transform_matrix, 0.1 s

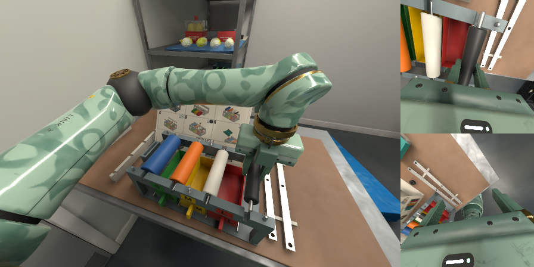R 454 -332 313, 0 0 -100, -50 -87 0, 110. L 421 -38 178, -1 1 -100, -4 -100 -1, 29. Base. Head 18 39. Camera 193 26 460, 74 24 -63, 31 -95 0
right matrix: 0.866 -0.500 -0.003 0.454 -0.500 -0.866 0.004 -0.332 -0.004 -0.002 -1.000 0.313; gripper: 0.110
left matrix: 0.999 -0.043 -0.010 0.421 -0.043 -0.999 0.008 -0.038 -0.011 -0.008 -1.000 0.178; gripper: 0.029
base: 0.000 0.000 0.000
head: 0.315 0.679

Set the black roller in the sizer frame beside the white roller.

right matrix: 0.866 -0.500 -0.002 0.453 -0.500 -0.866 0.004 -0.331 -0.004 -0.002 -1.000 0.313
left matrix: 0.999 -0.045 -0.009 0.422 -0.045 -0.999 0.005 -0.038 -0.009 -0.004 -1.000 0.170; gripper: 0.019
